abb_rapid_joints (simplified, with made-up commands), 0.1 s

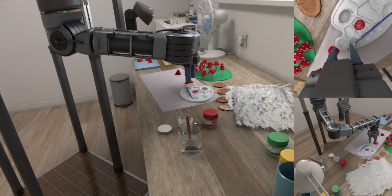R joints -20 82 -93 100 82 -88 114, 521 500 58, -1 0 -100, 10 -99 0, 41. Torso joints 228. Camera 1074 -456 469, -61 67 -42, 77 63 -11
MoveAbsJ [-19.8,82.1,-93.4,100.0,82.0,-88.0,114.2], v10, fine, tool0;
g_MoveTo 41.2;
Set_torso [227.9];

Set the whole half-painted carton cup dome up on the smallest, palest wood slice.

MoveAbsJ [-21.9,82.3,-93.3,97.9,82.0,-87.7,104.9], v100, fine, tool0;
